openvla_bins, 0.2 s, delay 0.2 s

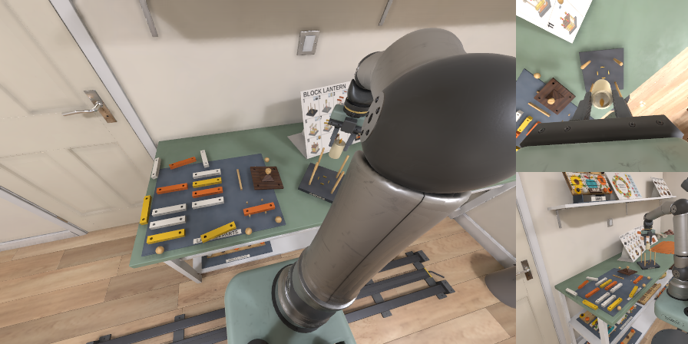R 270 -91 574, -1 66 76, 88 37 -31, 36. Base. Camera 588, 0 -66 -75

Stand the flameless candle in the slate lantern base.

129 129 128 128 128 128 61 128 128 128
